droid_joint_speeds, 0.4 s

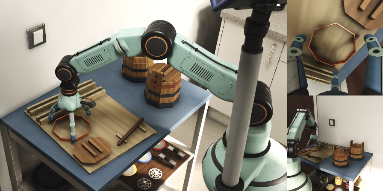R joints -28 52 68 -4 55 -54, 553 294 54, 0 0 -100, 12 99 0, 142, tips 0 -85 145, 73 42 145, -73 42 145. Torso joints 304. Base. Camera -325 1044 1079, 47 -64 -61, -77 -63 7

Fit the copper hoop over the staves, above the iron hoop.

[0.03, 0.10, 0.00, 0.03, -0.12, -0.05, 0.00, 0.000, 0.000, 0.000, 0.000, 0.000, 0.000, 0.000, 0.000, 0.000, 0.000, 0.000, 0.000, 0.000]
